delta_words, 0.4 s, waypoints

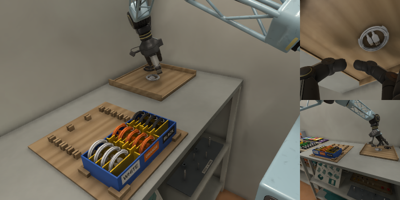R 25 408 1026, 30 95 3, -10 0 99, 13, tips 0 -19 158, 30 123 159, 0 17 160, -30 125 157. Base. Camera 1339, -3 49 87, 100 5 0

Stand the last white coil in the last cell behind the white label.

R left 26 up 37 away 24 tipaway 7 ccw 5 tipleft 2 close 1t500500500i500502498m500500500r500499501 B500500500
